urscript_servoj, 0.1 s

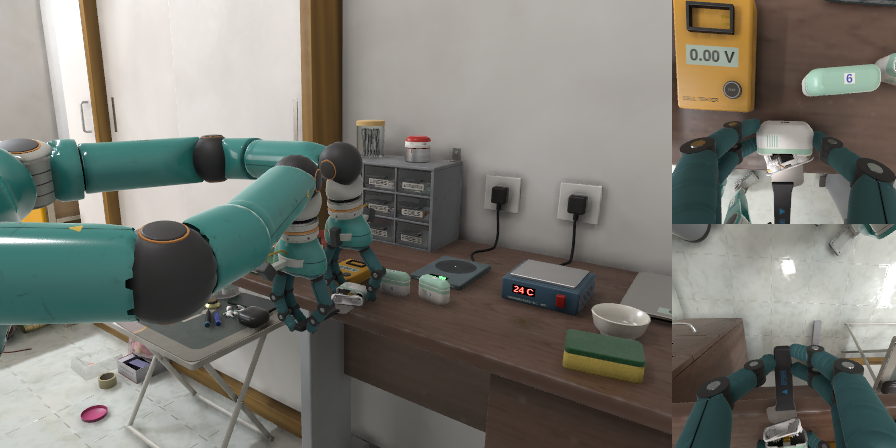R joints 117 27 -63 72 81 -93 -69, 569 76 11, 3 10 -99, -74 67 4, 13, tips 0 -17 145, 12 13 146, -12 14 146. L joints 117 51 -72 72 -100 93 2, 667 181 21, 12 13 -98, 72 -70 -1, 53, tips 0 37 145, 12 -33 146, -12 -34 146. Torso joints 272. Camera 536 -670 365, 11 96 -25, 99 -11 0
servoj([2.0381, 0.4636, -1.1066, 1.2550, 1.4135, -1.6165, -1.1988]) # right
rq_move(228) # right
set_thumb([0.000, -0.017, 0.145]) # right
set_index([0.012, 0.013, 0.146]) # right
set_middle([-0.012, 0.014, 0.146]) # right
servoj([2.0445, 0.8985, -1.2523, 1.2506, -1.7406, 1.6198, 0.0278]) # left
rq_move(147) # left
set_thumb([0.000, 0.037, 0.145]) # left
set_index([0.012, -0.033, 0.146]) # left
set_middle([-0.012, -0.034, 0.146]) # left
set_torso([0.272])

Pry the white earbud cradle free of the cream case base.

servoj([2.0376, 0.4632, -1.1068, 1.2556, 1.4127, -1.6157, -1.1984]) # right
rq_move(255) # right
set_thumb([0.000, 0.008, 0.133]) # right
set_index([0.012, -0.008, 0.136]) # right
set_middle([-0.012, -0.007, 0.136]) # right
servoj([2.0616, 0.8987, -1.2942, 1.3427, -1.8311, 1.6299, 0.1387]) # left
rq_move(176) # left
set_thumb([0.000, 0.008, 0.136]) # left
set_index([0.012, -0.009, 0.141]) # left
set_middle([-0.012, -0.010, 0.140]) # left
